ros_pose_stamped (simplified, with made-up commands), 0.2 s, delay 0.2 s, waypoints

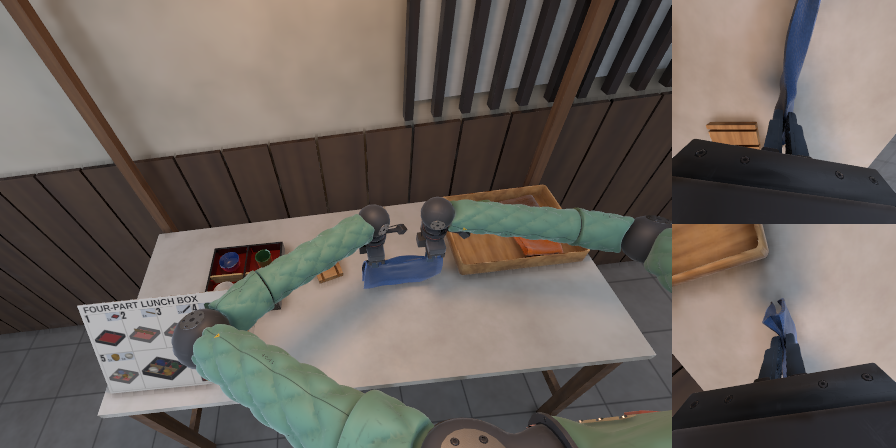R 713 119 946, 6 0 -100, -100 0 -6, 8. L 712 290 947, 6 0 -100, -100 0 -6, 6. Base. Camera 46 353 1878, 67 4 -74, -6 -99 -10
right_pose: {position: {x: 0.7134, y: 0.1188, z: 0.9456}, orientation: {x: -0.708, y: 0.706, z: -0.020, w: 0.022}}
right_gripper: {position: 0.0076}
left_pose: {position: {x: 0.7121, y: 0.2897, z: 0.9467}, orientation: {x: -0.708, y: 0.706, z: -0.021, w: 0.021}}
left_gripper: {position: 0.0061}
base: {forward: 0.0000, left: 0.0000, turn_left: 0.000}

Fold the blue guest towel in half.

right_pose: {position: {x: 0.6864, y: 0.1182, z: 0.9274}, orientation: {x: -0.706, y: 0.704, z: -0.052, w: 0.051}}
right_gripper: {position: 0.0073}
left_pose: {position: {x: 0.6853, y: 0.2896, z: 0.9278}, orientation: {x: -0.705, y: 0.702, z: -0.072, w: 0.071}}
left_gripper: {position: 0.0069}
base: {forward: -0.0001, left: -0.0006, turn_left: -0.001}
